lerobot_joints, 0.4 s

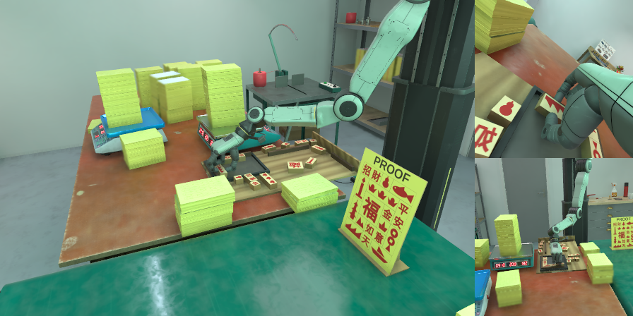R joints 52 17 67 39 -50 -55, 549 -406 807, 21 -4 -98, 95 -22 21, 13, tips 23 34 129, 23 77 131, 8 54 76, -13 51 68. Torso joints 739. Base. Camera 1111 614 1439, -48 -76 -44, -83 55 -4
{"j1.pos": 52.3, "j2.pos": 17.0, "j3.pos": 67.4, "j4.pos": 39.1, "j5.pos": -49.6, "j6.pos": -55.5, "grip.pos": 11, "thumb_x.pos": 23.1, "thumb_y.pos": 33.9, "thumb_z.pos": 128.6, "index_x.pos": 23.4, "index_y.pos": 77.3, "index_z.pos": 130.6, "middle_x.pos": 8.2, "middle_y.pos": 54.1, "middle_z.pos": 76.0, "ring_x.pos": -13.4, "ring_y.pos": 51.5, "ring_z.pos": 67.9, "t1.pos": 739.4, "forward.pos": 0.0, "left.pos": 0.0, "turn_left.pos": 0.0}

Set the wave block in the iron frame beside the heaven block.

{"j1.pos": 52.3, "j2.pos": 17.0, "j3.pos": 67.2, "j4.pos": 39.1, "j5.pos": -49.5, "j6.pos": -55.6, "grip.pos": 13, "thumb_x.pos": 23.1, "thumb_y.pos": 32.0, "thumb_z.pos": 128.9, "index_x.pos": 23.4, "index_y.pos": 79.3, "index_z.pos": 130.8, "middle_x.pos": 8.2, "middle_y.pos": 53.3, "middle_z.pos": 76.6, "ring_x.pos": -13.4, "ring_y.pos": 50.7, "ring_z.pos": 68.3, "t1.pos": 739.3, "forward.pos": 0.0, "left.pos": 0.0, "turn_left.pos": 0.0}
